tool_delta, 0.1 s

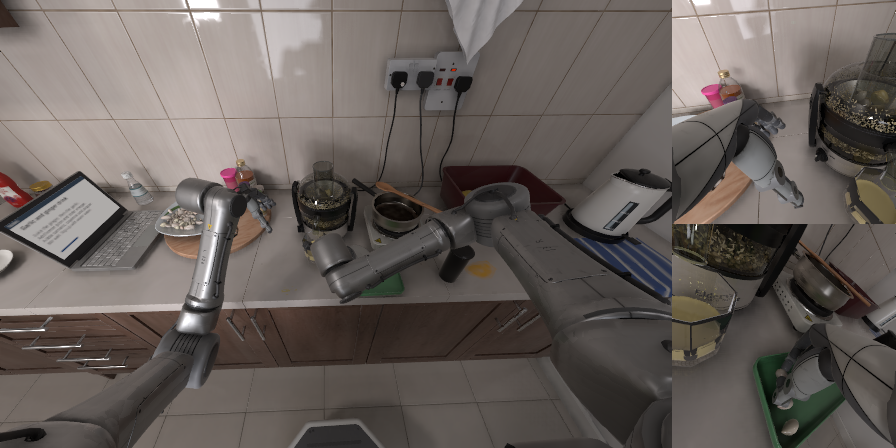R 51 589 406, 0 100 0, 68 0 73, 1, tips 18 39 122, 19 64 124, 7 47 77, -11 44 68. L -208 465 536, 49 86 10, 20 1 -98, 101, tips 9 7 134, 25 -110 136, 6 -110 136, -11 -110 132. Base. Head -3 43. Camera 598, 0 68 73, 100 0 0

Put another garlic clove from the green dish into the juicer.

R500500500500500500499t500504499i500496498m500500499r500500498 L500500500500500500499t500501500i500500500m500499500r500500500 B500500500
